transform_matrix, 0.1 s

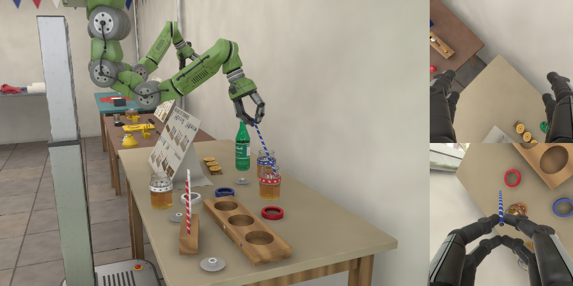R 511 -467 297, 32 -30 -90, -69 58 -43, 3, tips 18 -9 147, 18 10 147, -18 6 146, -18 -6 146. L 551 382 415, 51 13 -85, 63 -73 26, 126, tips 18 74 147, 18 -74 147, -18 -74 147, -18 74 147. Base. Camera -25 -1591 543, 32 91 -25, 94 -33 -1
right matrix: -0.652 -0.688 0.318 0.511 -0.758 0.581 -0.297 -0.467 0.019 -0.435 -0.900 0.297; gripper: 0.003; thumb: 0.018 -0.009 0.147; index: 0.018 0.010 0.147; middle: -0.018 0.006 0.146; ring: -0.018 -0.006 0.146
left matrix: 0.587 0.626 0.513 0.551 0.667 -0.734 0.132 0.382 0.459 0.264 -0.848 0.415; gripper: 0.126; thumb: 0.018 0.074 0.147; index: 0.018 -0.074 0.147; middle: -0.018 -0.074 0.147; ring: -0.018 0.074 0.147
base: 0.000 0.000 0.000

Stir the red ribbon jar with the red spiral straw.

right matrix: -0.774 -0.520 0.363 0.504 -0.621 0.735 -0.273 -0.517 -0.124 -0.437 -0.891 0.281; gripper: 0.000; thumb: 0.018 -0.002 0.144; index: 0.022 0.001 0.144; middle: -0.018 -0.001 0.143; ring: -0.018 0.001 0.142
left matrix: 0.587 0.626 0.514 0.551 0.667 -0.733 0.132 0.381 0.460 0.265 -0.848 0.415
